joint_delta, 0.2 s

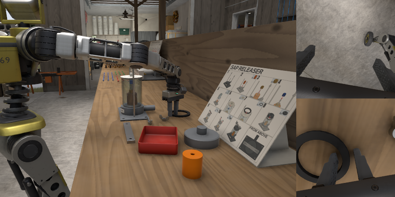R joints 81 31 -104 44 -82 72 -73, 585 -318 14, 0 0 -100, -100 7 0, 30. L joints 63 132 -61 111 109 -92 -16, 160 553 252, 0 0 -100, 0 -100 0, 110. Torso joints 450. Base. Camera -244 -986 342, 68 70 -23, 71 -70 -1

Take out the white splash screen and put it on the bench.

R526516501531498522514500 B500500500
